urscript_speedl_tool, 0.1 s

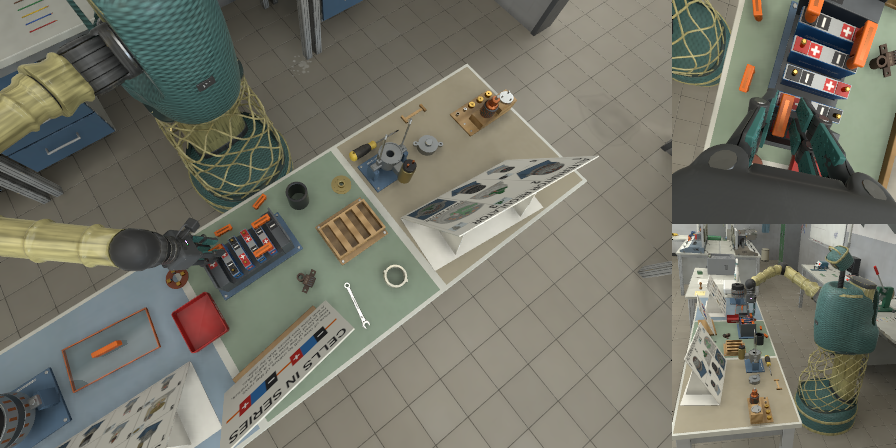R -330 842 190, 28 94 20, 58 0 -81, 27. Base. Camera 960, 1 95 30, 100 -1 0

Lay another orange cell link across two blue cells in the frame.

speedl(in_tool([0.015, -0.003, -0.040, 0.00, 0.00, 0.00]), a=5)
rq_move(193)
set_base([0.000, 0.000, 0.00])
